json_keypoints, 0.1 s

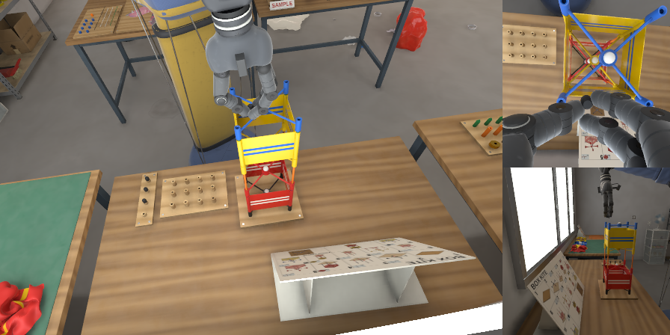R 764 -196 493, -4 11 -99, 42 90 8, 0, tips 0 -14 176, 15 14 178, -15 3 174. Base. Camera 1150 -404 869, -54 27 -80, 53 85 -7
{"arm": {"points": [768.4, -209.1, 611.8, 759.7, -205.2, 491.8, 768.1, -187.1, 493.4], "thumb": [0.0, -13.5, 175.6], "index": [15.2, 14.2, 178.1], "middle": [-15.2, 2.8, 174.4]}, "base": [0.0, 0.0, 0.000]}

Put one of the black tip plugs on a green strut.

{"arm": {"points": [796.4, -162.9, 614.1, 788.7, -158.1, 494.0, 797.1, -139.8, 495.9], "thumb": [0.0, -6.2, 172.6], "index": [15.2, 1.2, 172.9], "middle": [-15.2, 3.1, 174.5]}, "base": [0.0, -0.1, 0.000]}
